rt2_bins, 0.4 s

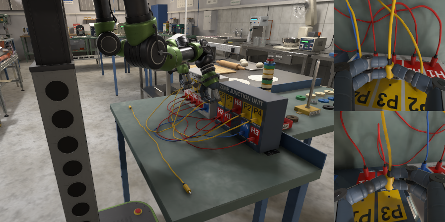R 478 -36 930, 16 15 -98, -10 99 14, 5, tips 0 -12 127, 12 11 129, -12 11 130. L 480 201 931, 16 -15 -98, 10 99 -14, 6, tips 0 12 127, 12 -11 130, -12 -11 131. Base. Camera -60 -850 1280, 35 86 -37, 92 -38 -1

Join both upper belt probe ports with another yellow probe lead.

0 140 128 123 128 126 131 255 128 130 127 128 126 127 128 126 127 140 128 123 128 125 127 255 128 126 127 128 130 127 128 131 126 128 128 128
